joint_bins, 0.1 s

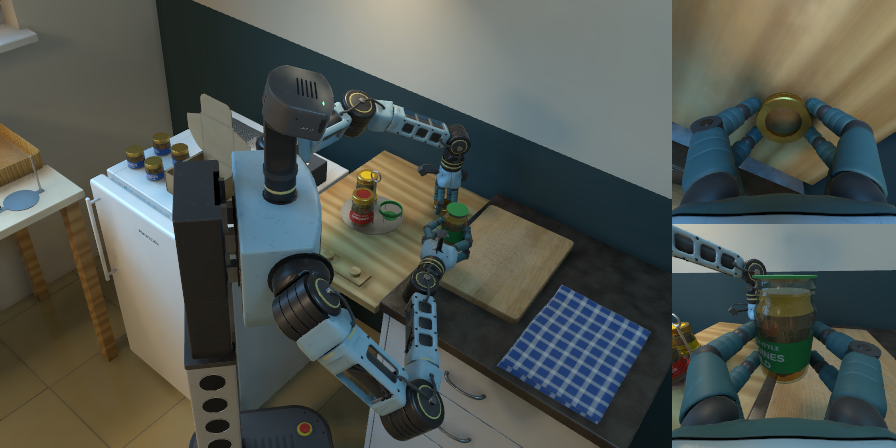R joints 44 30 -75 112 -28 -22 168, 482 121 163, 59 81 0, 81 -59 0, 49, tips 20 -32 130, 19 34 131, -19 33 131, -19 -32 131. L joints 93 45 -118 55 -72 70 83, 575 408 15, 0 0 -100, 23 97 0, 45, tips 19 30 132, 19 -32 132, -19 -31 132, -19 31 132. Torso joints 704. Base. Camera -49 -981 1158, 16 75 -64, 98 -17 5

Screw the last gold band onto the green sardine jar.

128 128 128 128 128 128 128 78 128 128 128 128 128 128 128 128 128 128 128 128 128 128 128 128 128 128 128 68 128 124 126 128 134 127 128 135 126 128 121 126 128 128 128 128
